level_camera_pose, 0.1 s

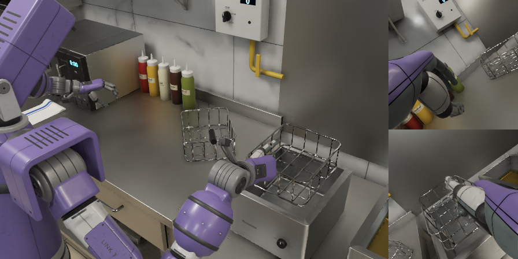R 135 651 854, -8 52 85, 100 2 8, 0, tips 65 95 80, 22 49 79, 5 50 67, -13 42 47. L -385 746 1432, 54 82 19, -78 57 -27, 37, tips 15 -21 124, 21 -73 126, 4 -72 125, -12 -73 122. Camera 1809, -3 53 84, 100 5 0
R534663464492552585600502508000t500500500i500500500m500500500r500500500 L404686608554582519422557473037t500500500i500500500m500500500r500500500

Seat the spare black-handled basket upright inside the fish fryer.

R534667463493552585600501508000i500501494m501500497r500502499 L404686608554582519422557473036
